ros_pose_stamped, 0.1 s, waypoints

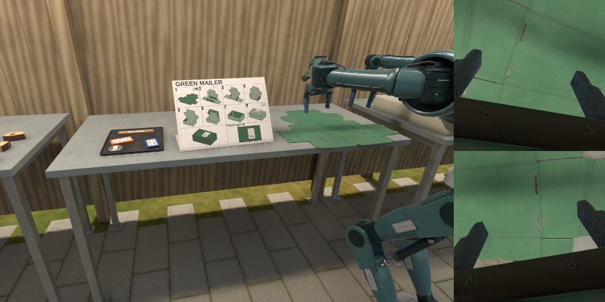R 499 -123 127, 2 11 -99, -14 -98 -11, 110. L 560 104 124, -1 -10 -99, -14 -98 10, 110. Base. Camera -343 1093 475, 80 -44 -42, -48 -88 1
right_pose: {position: {x: 0.4990, y: -0.1228, z: 0.1270}, orientation: {x: -0.996, y: 0.070, z: -0.008, w: 0.057}}
right_gripper: {position: 0.1100}
left_pose: {position: {x: 0.5605, y: 0.1040, z: 0.1238}, orientation: {x: 0.996, y: -0.072, z: -0.003, w: 0.050}}
left_gripper: {position: 0.1100}
base: {forward: 0.0000, left: 0.0000, turn_left: 0.000}

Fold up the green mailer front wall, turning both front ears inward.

right_pose: {position: {x: 0.4994, y: -0.1230, z: 0.1273}, orientation: {x: -0.996, y: 0.070, z: -0.008, w: 0.057}}
left_pose: {position: {x: 0.5611, y: 0.1030, z: 0.1245}, orientation: {x: 0.996, y: -0.072, z: -0.003, w: 0.050}}
base: {forward: 0.0017, left: -0.0041, turn_left: 0.003}
